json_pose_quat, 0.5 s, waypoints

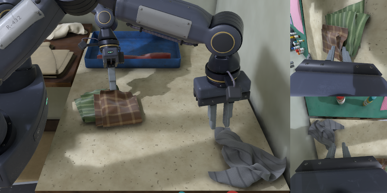R 631 -206 152, 10 -1 -99, -99 -1 -10, 22. L 386 113 54, 3 -61 -79, -6 79 -61, 23. Base. Camera 398 -712 611, 9 80 -59, 99 -11 0
{"right": {"position": [0.631, -0.206, 0.152], "rotation": [0.033, -0.709, 0.704, -0.040], "gripper": 0.022}, "left": {"position": [0.386, 0.113, 0.054], "rotation": [0.004, -0.033, 0.945, -0.325], "gripper": 0.023}, "base": [0.000, 0.000, 0.000]}

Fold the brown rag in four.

{"left": {"position": [0.386, 0.138, 0.065], "rotation": [0.002, -0.032, 0.952, -0.305]}}
